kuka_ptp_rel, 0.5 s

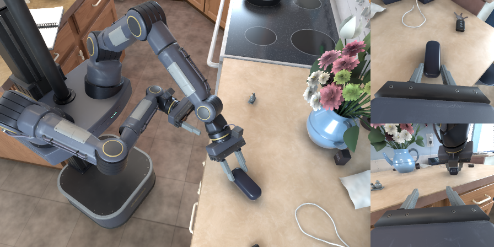R joints -7 105 62 90 -7 -103 99, 542 163 21, 100 -1 -5, -1 -100 0, 72. L joints -22 56 -19 71 22 13 148, 732 47 36, 67 -27 -69, -37 -93 0, 44. Torso joints 508. Camera 798 -363 791, -32 51 -80, 84 54 0

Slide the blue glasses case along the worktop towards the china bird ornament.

R: PTP_REL {A1 0.01, A2 0.01, A3 0.00, A4 -0.05, A5 0.00, A6 0.06, A7 0.01}
L: PTP_REL {A1 -7.35, A2 -11.32, A3 -9.28, A4 24.45, A5 5.10, A6 -13.50, A7 4.57}
L: GRIP(29.6)
